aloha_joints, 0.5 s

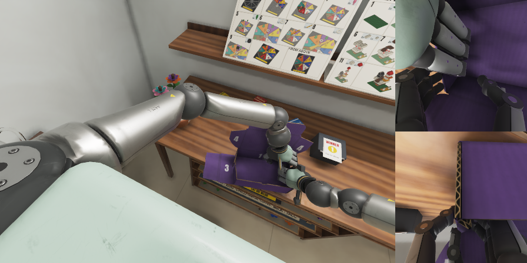R joints 74 52 -123 109 -6 -39 6, 548 -204 803, 61 19 -77, -36 93 -6, 3, tips 0 -12 144, 23 11 146, 0 8 145, -23 6 144. L joints 72 0 -98 66 -51 -13 70, 562 -164 828, 17 -37 -91, -13 91 -39, 64, tips 0 40 145, 23 -45 146, 0 -42 147, -23 -39 147. Torso joints 785. Base. Camera 119 30 1502, 52 26 -81, 44 -90 0
[1.252, -0.009, -1.709, 1.152, -0.887, -0.227, 1.221, 0.50, 0.000, 0.040, 0.145, 0.023, -0.045, 0.146, 0.000, -0.042, 0.147, -0.023, -0.039, 0.147, 1.300, 0.908, -2.149, 1.904, -0.106, -0.676, 0.107, 0.03, 0.000, -0.012, 0.144, 0.023, 0.011, 0.146, 0.000, 0.008, 0.145, -0.023, 0.006, 0.144, 0.785, 0.000, 0.000, 0.000]

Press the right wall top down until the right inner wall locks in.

[1.234, -0.026, -1.733, 1.113, -0.889, -0.232, 1.205, 0.38, 0.000, 0.039, 0.145, 0.023, -0.023, 0.146, 0.000, -0.030, 0.146, -0.023, -0.035, 0.147, 1.302, 0.911, -2.149, 1.908, -0.104, -0.675, 0.106, 0.00, 0.000, 0.008, 0.134, 0.023, 0.004, 0.143, 0.000, -0.009, 0.135, -0.023, -0.012, 0.134, 0.784, 0.000, 0.000, 0.000]
